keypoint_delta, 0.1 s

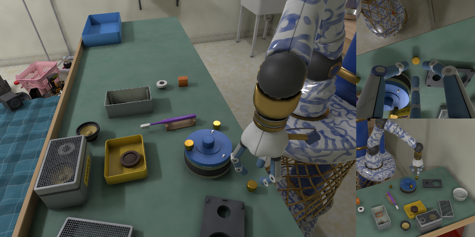R 162 454 335, 1 100 -1, -60 0 -80, 34, tips 0 -25 146, 21 12 147, -22 13 147. Base. Camera 1413, -3 65 76, 100 4 0

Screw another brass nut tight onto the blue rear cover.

R500519500494501509507501491t500500500i500500499m500499500 B500500500
